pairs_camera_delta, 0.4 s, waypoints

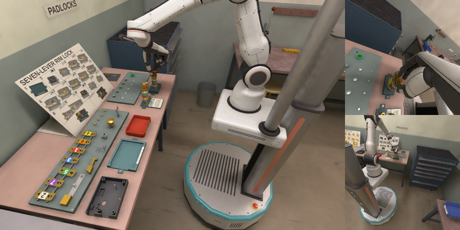R -105 -250 1037, -3 74 67, 50 -57 65, 27, tips 22 43 177, 34 90 178, 9 91 178, -14 58 84, -32 58 75. Base. Camera 1443, 3 -76 -65

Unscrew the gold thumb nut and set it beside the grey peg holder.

position x=+0 y=+2 z=+1 rotation rx=-1.8 ry=+34.4 rz=+28.8 grip=+2 thumb thumb_x=-1 thumb_y=-1 thumb_z=+0 index index_x=+0 index_y=+1 index_z=+0 middle middle_x=+0 middle_y=+0 middle_z=+0 ring ring_x=+0 ring_y=-1 ring_z=+5 little little_x=+1 little_y=-2 little_z=+7 | base forward=+0 left=+0 turn_left=+0.0
